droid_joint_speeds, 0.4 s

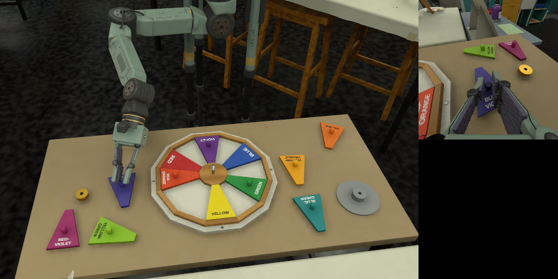R joints 67 98 -94 97 -124 42 53, 930 -177 41, 83 -4 -56, -5 -100 0, 15. Torso joints 589. Base. Camera 1513 145 830, -69 -9 -72, -14 99 0

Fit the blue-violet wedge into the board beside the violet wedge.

[0.00, 0.14, 0.06, 0.06, 0.09, 0.09, 0.08, 0.93, -0.002, 0.000, 0.000, 0.000]
